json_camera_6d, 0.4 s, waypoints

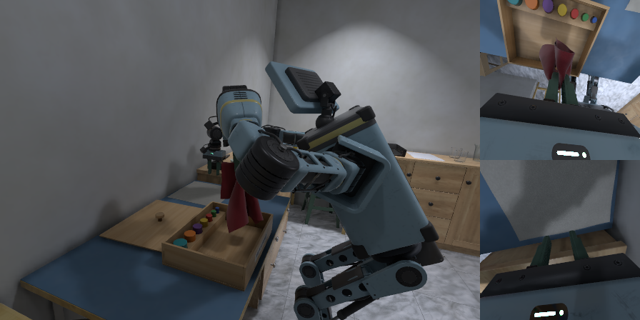R -138 65 1255, -5 96 26, -94 -14 32, 36. L -3 22 739, 5 97 22, 35 -23 91, 8. Base. Camera 462, 5 -97 -25
{"right": {"position": [-0.138, 0.065, 1.255], "rotation": [-0.345, 0.227, -0.911, -0.937, -0.138, 0.320], "gripper": 0.036}, "left": {"position": [-0.003, 0.022, 0.739], "rotation": [-0.937, -0.028, 0.349, 0.346, -0.228, 0.910], "gripper": 0.008}, "base": [0.000, 0.000, 0.000]}

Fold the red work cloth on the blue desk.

{"right": {"position": [-0.138, 0.064, 1.255], "rotation": [-0.345, 0.226, -0.911, -0.937, -0.139, 0.320], "gripper": 0.036}, "left": {"position": [0.027, -0.021, 0.818], "rotation": [-0.932, 0.059, 0.358, 0.337, -0.225, 0.914], "gripper": 0.007}, "base": [0.000, 0.000, 0.000]}
